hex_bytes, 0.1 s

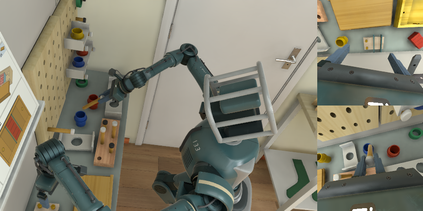R -86 950 907, -70 71 1, 1 -1 100, 22. L -168 890 430, 0 100 0, -28 0 -96, 110. Base. Camera 1133, 13 72 68, 98 -18 0

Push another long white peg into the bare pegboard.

84881683B7FE952806FC6800800800800800800000800800800
